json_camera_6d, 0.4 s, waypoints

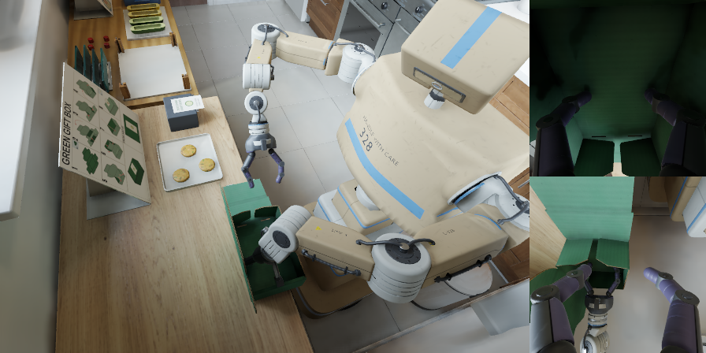R 1 14 902, 11 96 27, 96 -17 23, 69, tips 0 -43 146, 0 43 147. L 0 239 857, -13 40 91, -95 23 -23, 70, tips 0 44 146, 0 -43 146. Base. Camera 1608, 7 -57 -82
{"right": {"position": [0.001, 0.014, 0.902], "rotation": [-0.270, -0.229, 0.935, 0.957, -0.173, 0.234], "gripper": 0.069, "thumb": [0.000, -0.043, 0.146], "index": [0.000, 0.043, 0.147]}, "left": {"position": [0.000, 0.239, 0.857], "rotation": [0.300, 0.889, -0.345, -0.945, 0.228, -0.234], "gripper": 0.070, "thumb": [0.000, 0.044, 0.146], "index": [0.000, -0.043, 0.146]}, "base": [0.000, 0.000, 0.000]}

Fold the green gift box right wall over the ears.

{"right": {"position": [0.005, -0.029, 0.935], "rotation": [-0.270, -0.211, 0.939, 0.959, -0.141, 0.244], "gripper": 0.070, "thumb": [0.000, -0.043, 0.146], "index": [0.000, 0.043, 0.147]}, "left": {"position": [0.000, 0.243, 0.864], "rotation": [0.297, 0.889, -0.347, -0.945, 0.223, -0.239], "gripper": 0.073, "thumb": [0.000, 0.044, 0.146], "index": [0.000, -0.045, 0.148]}, "base": [0.000, 0.000, 0.000]}
